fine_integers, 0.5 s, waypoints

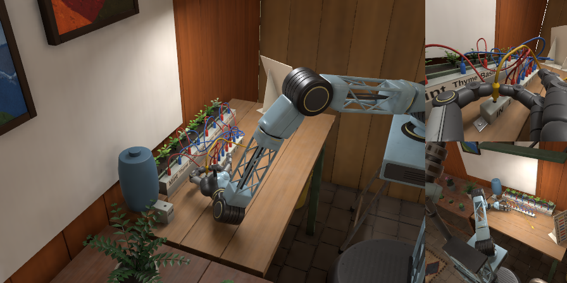R 782 287 876, 68 -74 -2, -74 -68 0, 8, tips 0 -18 157, 30 95 176, 0 14 158, -30 94 176. Base. Camera 168 1403 1750, 40 -76 -51, -90 -44 -3
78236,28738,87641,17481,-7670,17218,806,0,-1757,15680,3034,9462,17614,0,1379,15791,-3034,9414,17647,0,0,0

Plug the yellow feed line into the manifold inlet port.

78636,28364,86573,17475,-7665,17229,0,0,-556,15004,3034,9441,17623,0,-528,14729,-3034,9463,17662,-10,0,5
